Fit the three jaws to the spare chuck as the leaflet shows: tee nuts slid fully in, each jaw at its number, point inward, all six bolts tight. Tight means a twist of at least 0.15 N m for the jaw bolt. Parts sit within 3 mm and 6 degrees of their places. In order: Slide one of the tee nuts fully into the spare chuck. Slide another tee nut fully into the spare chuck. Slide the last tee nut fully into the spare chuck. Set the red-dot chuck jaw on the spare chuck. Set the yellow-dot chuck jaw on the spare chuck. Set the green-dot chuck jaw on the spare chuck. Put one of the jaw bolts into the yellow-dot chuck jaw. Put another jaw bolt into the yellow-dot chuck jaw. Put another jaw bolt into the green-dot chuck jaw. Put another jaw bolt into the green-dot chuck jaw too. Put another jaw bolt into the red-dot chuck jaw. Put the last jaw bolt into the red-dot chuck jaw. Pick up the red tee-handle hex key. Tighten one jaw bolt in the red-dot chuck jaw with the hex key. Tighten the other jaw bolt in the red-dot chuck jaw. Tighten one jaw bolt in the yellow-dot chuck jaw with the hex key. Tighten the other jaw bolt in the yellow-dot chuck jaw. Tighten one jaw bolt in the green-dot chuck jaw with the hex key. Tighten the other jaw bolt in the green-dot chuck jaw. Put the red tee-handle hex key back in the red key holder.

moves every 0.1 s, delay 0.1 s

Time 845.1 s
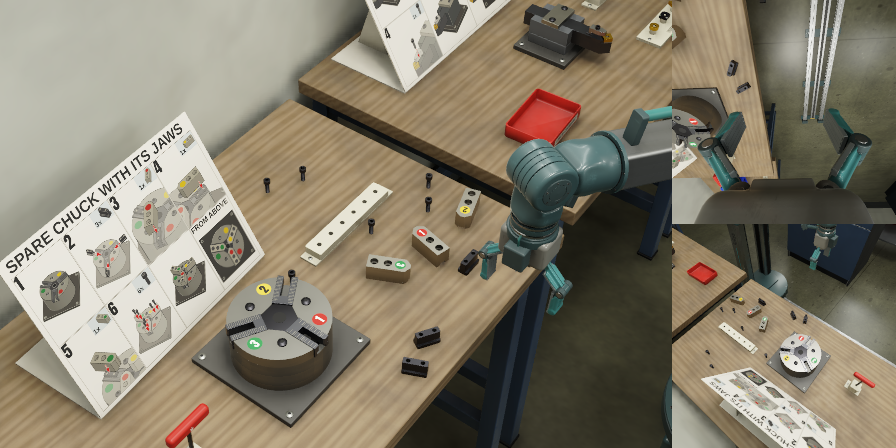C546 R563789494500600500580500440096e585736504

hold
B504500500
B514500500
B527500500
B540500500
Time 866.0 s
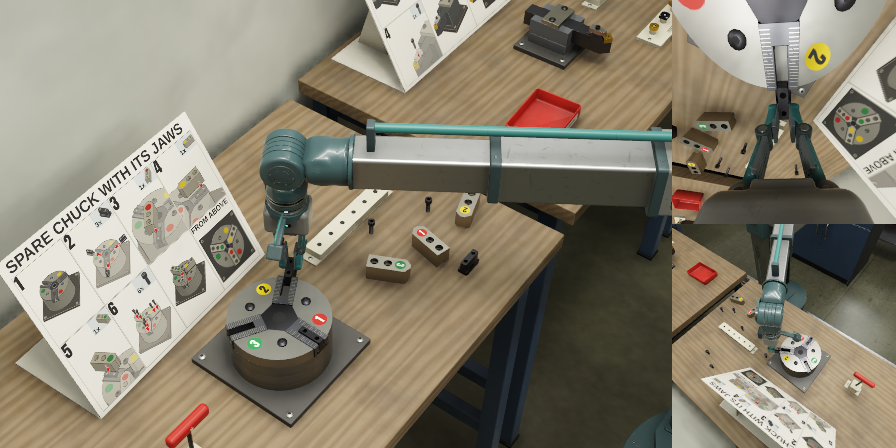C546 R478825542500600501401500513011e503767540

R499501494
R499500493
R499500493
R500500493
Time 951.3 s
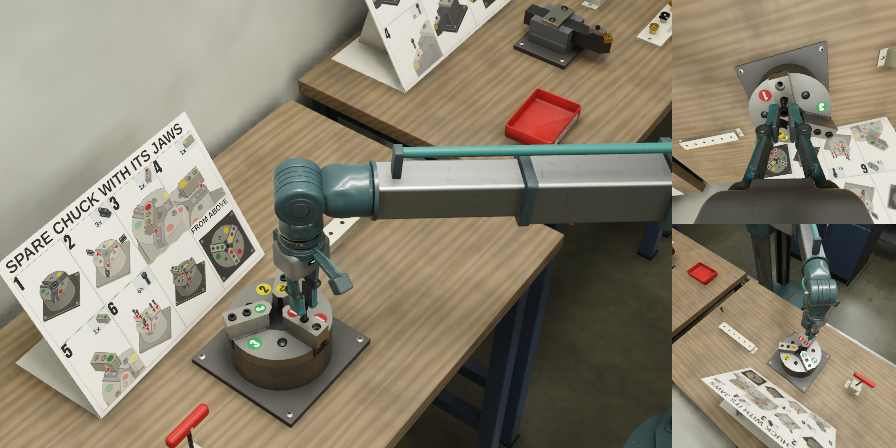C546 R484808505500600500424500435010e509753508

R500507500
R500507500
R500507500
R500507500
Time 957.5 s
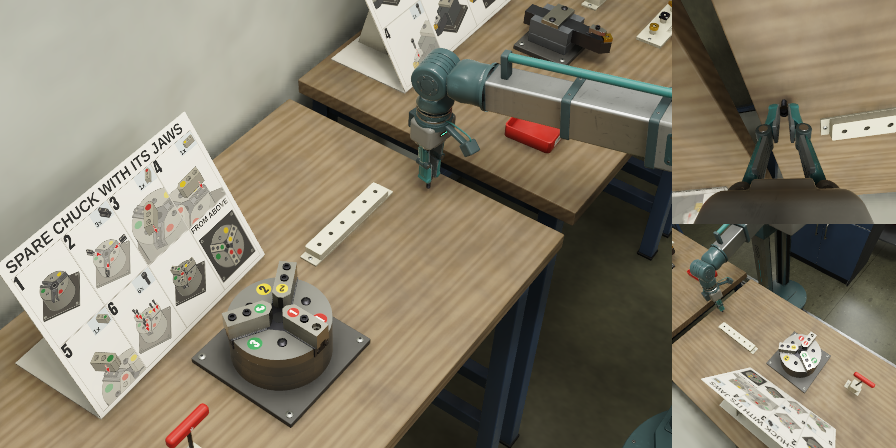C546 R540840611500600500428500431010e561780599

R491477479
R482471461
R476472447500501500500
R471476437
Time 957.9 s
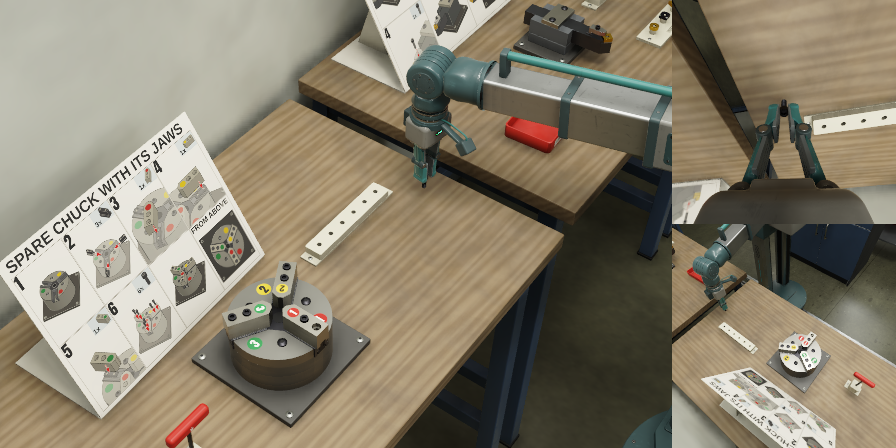C546 R535832601500600500428500431010e557773589

R469478432
R469480431
R468480431499501500500
R468480431
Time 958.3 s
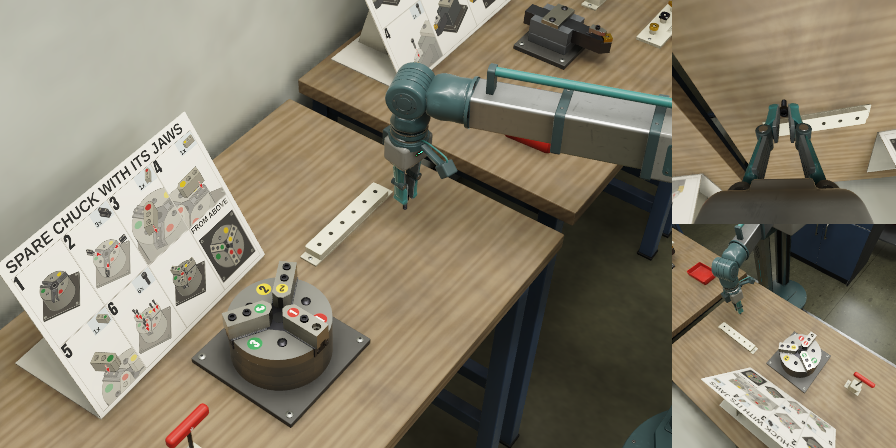C546 R526825581500600501427501432010e550768574

R468480431
R468480431500501500500
R468480431
R469480430
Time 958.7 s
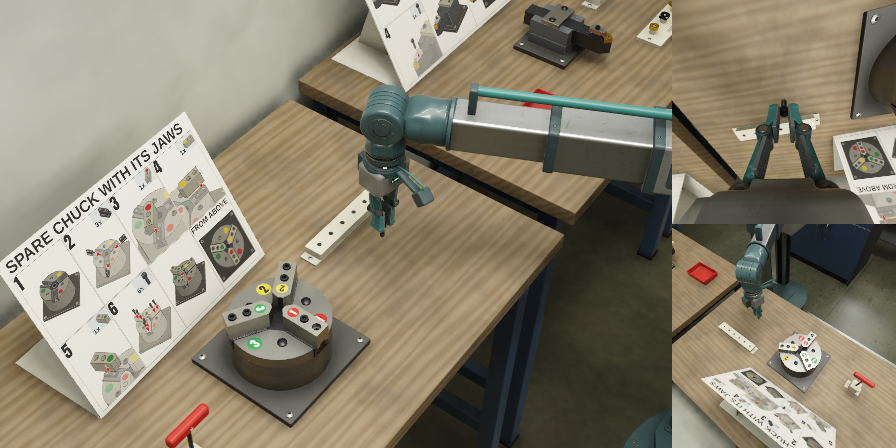C546 R513817554500600501426501433010e538761550

R469480430499501501500
R468480431
R468480431499501500500
R468481431
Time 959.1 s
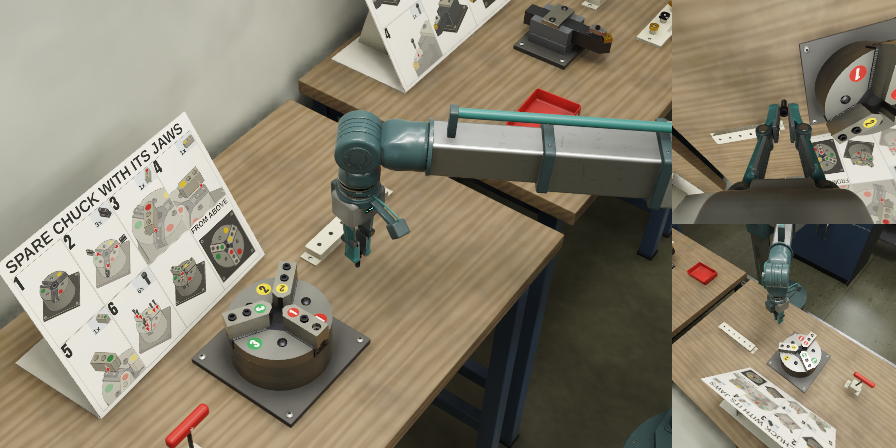C546 R504811534500600500425500433010e530756534

R469481432500501500500
R471484437
R475488445
R481497459499501500500
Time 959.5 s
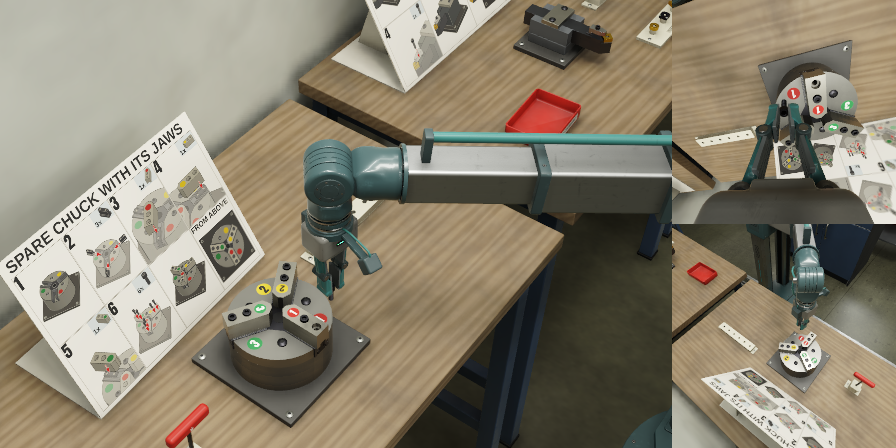C546 R493805511500600501425501434010e519751514

R488504473
R494506486
hold
hold
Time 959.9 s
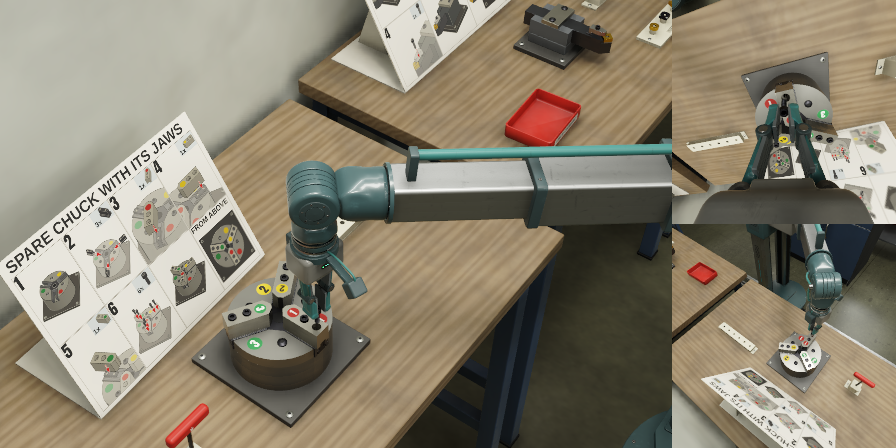C546 R489806502500600500424500435010e514751505

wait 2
R500501500
R500503500
R500505500
R500507500
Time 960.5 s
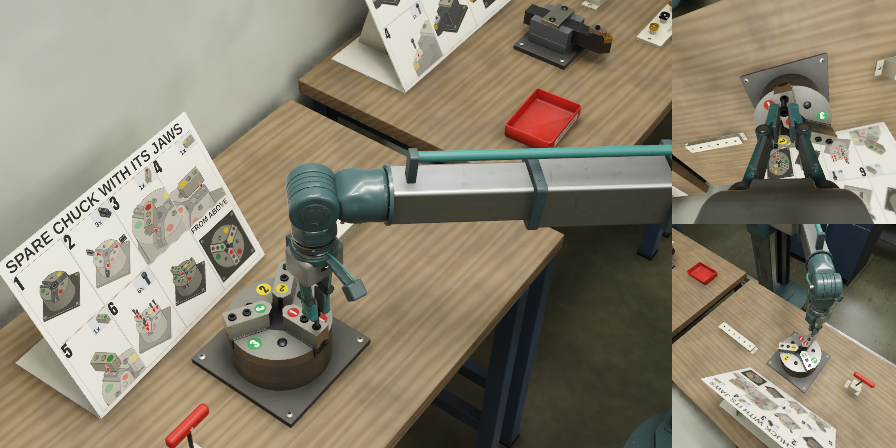C546 R489807502500600500424500435010e514752505

R500507500
R500507500
R500507500
R500507500
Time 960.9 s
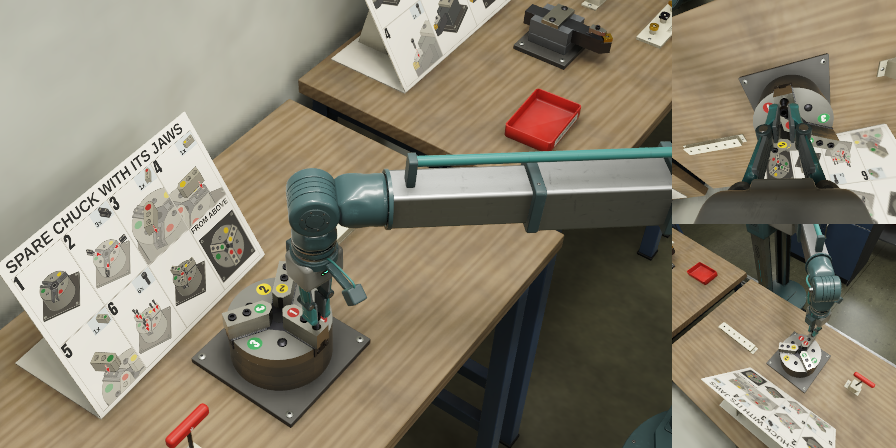C546 R489810502500600500424500435010e514754505

R500507500
R500507500
R500507500
R500508500
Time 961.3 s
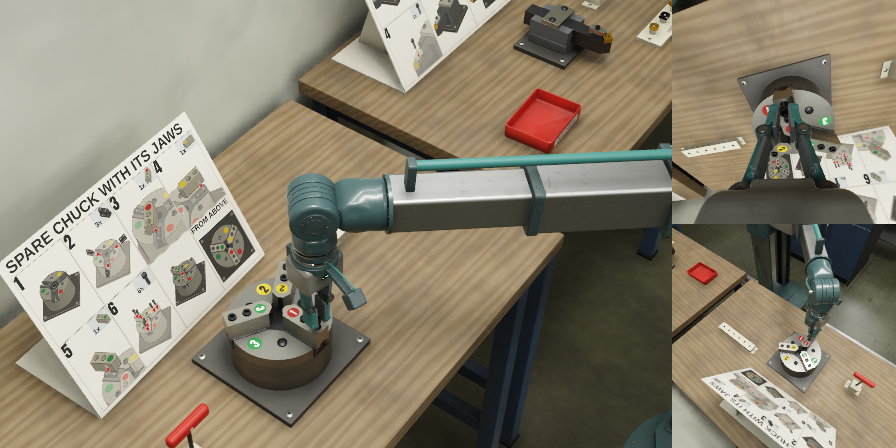C546 R489812502500600500424500435010e514755505

R500508501
R500507501
R500505500500500500510
R500503500
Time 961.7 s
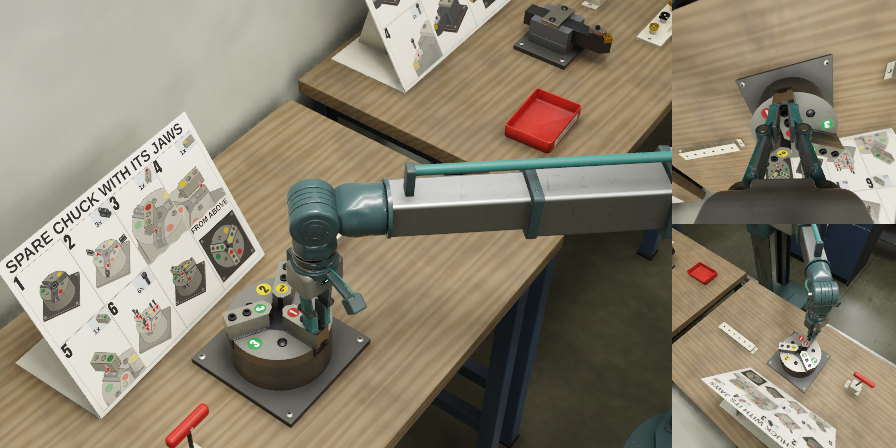C546 R489814502500600500424500435010e514758505

hold
hold
hold
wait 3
R497484497500503500511
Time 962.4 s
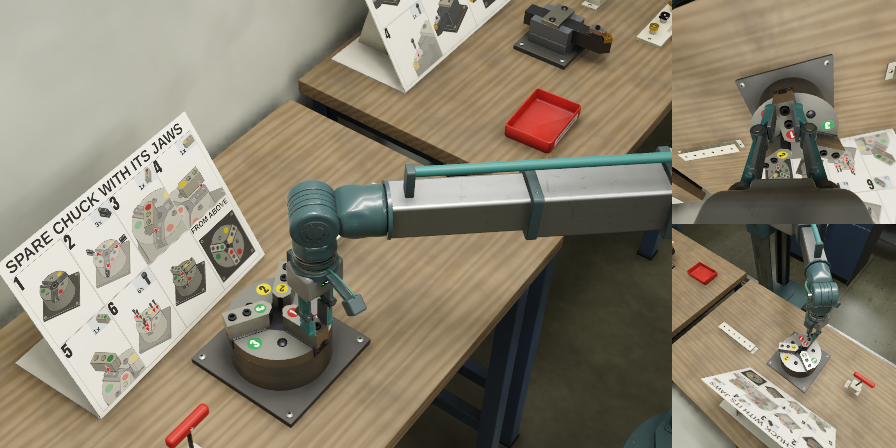C546 R489815502500600500424500435020e514758505

R492470492500508500500
R479464478500520500500
R465471465500532500500
R454482454500540500500
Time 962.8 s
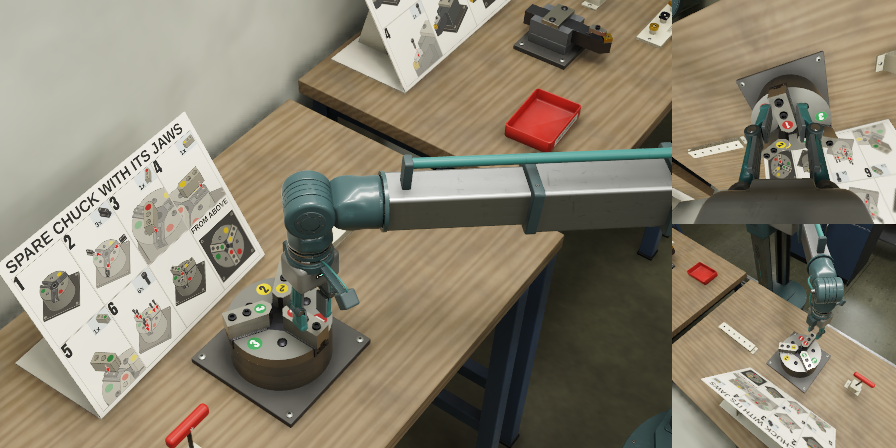C546 R485806498500600500416500446031e508750499

R449492449500544500500
R447497447500545500500
R447499447500545500500
R447500447500544500500
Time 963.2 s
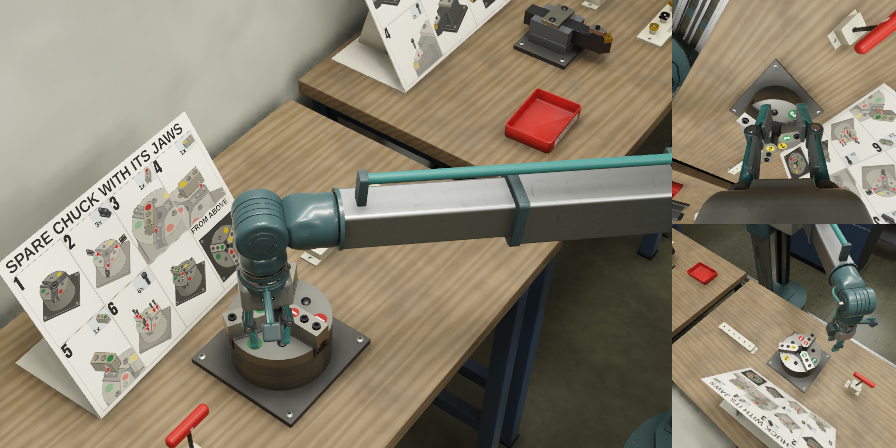C546 R468803481500600500400500494031e490747484

R448501448500544500500
R451504451500541501500
R457509457500537501500
R469515468500527501500
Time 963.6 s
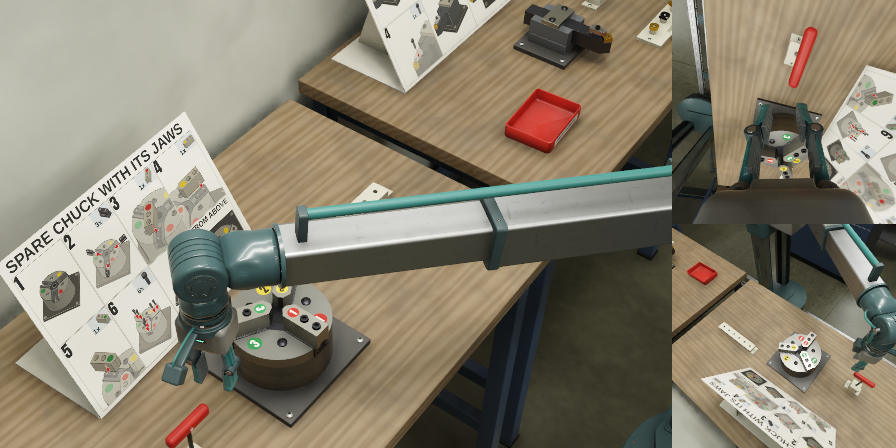C546 R451803464500600500409500542031e473748468

R481519480500517500500
R491515490
hold
hold
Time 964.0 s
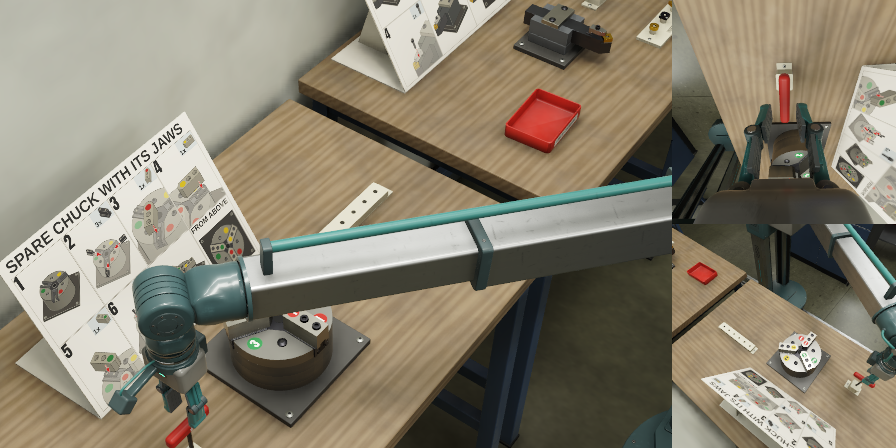C546 R444809457501600501420500559031e468753463

hold
R501509502499501500500
R501519503500502500500
R501528503
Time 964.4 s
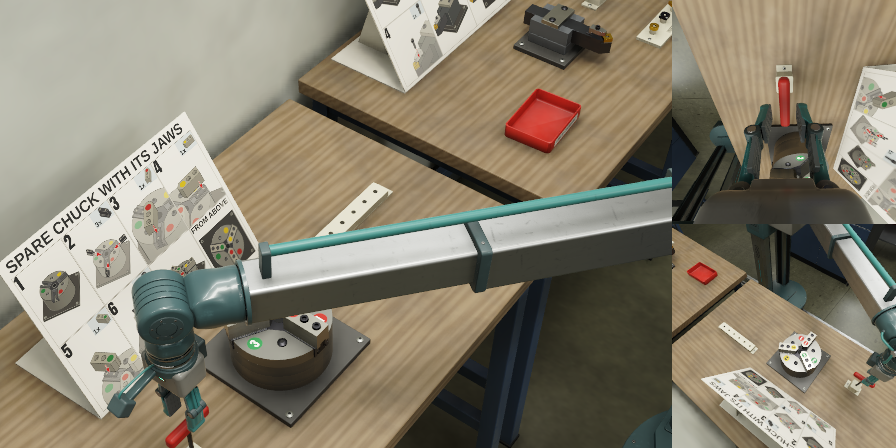C546 R444811457500600500420500560031e468755464

R501531501
R501528500
R500523500
R500515500
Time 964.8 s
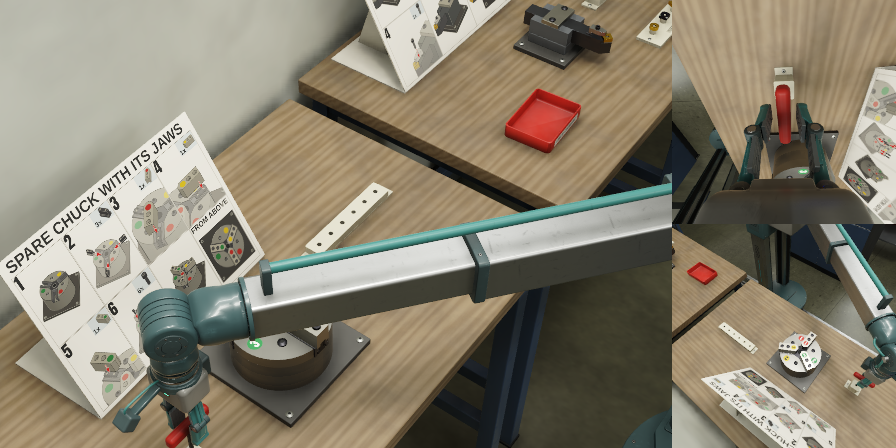C546 R444821458500600500421500561031e468764464

hold
hold
R500500500499500500468
hold
